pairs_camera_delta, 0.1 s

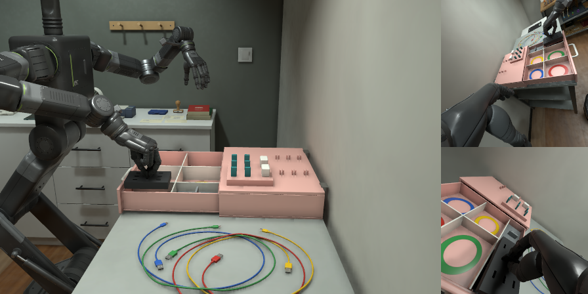R -211 70 1112, 11 93 35, 99 -8 -8, 1, tips 15 37 123, 24 53 125, 7 54 125, -10 43 56, -22 42 51. L -115 -260 1580, 0 95 31, -53 -26 81, 96, tips 15 12 123, 21 -106 124, 4 -106 125, -13 -107 122, -28 -104 102. Base. Camera 1324, 0 -95 -31

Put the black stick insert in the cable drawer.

R: position x=+1 y=-1 z=+2 rotation rx=+1.0 ry=+2.2 rz=-0.3 grip=-1 thumb thumb_x=+2 thumb_y=+16 thumb_z=-6 index index_x=-2 index_y=-8 index_z=-4 middle middle_x=-1 middle_y=-8 middle_z=-4 ring ring_x=+0 ring_y=+0 ring_z=+0 little little_x=+1 little_y=-1 little_z=+1 | L: position x=+0 y=+0 z=+0 | base forward=+0 left=+0 turn_left=+0.0
